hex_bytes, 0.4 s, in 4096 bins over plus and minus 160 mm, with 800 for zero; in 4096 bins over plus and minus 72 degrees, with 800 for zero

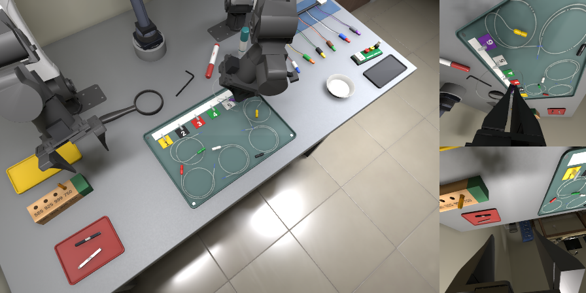R -247 562 225, 43 77 -47, 76 -3 65, 75. L 86 605 417, -44 90 -1, 4 1 -100, 7. Camera 700, 5 91 41, 100 -6 0

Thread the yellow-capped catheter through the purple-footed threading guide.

8008008008008008000007F680A7E8800800800F44
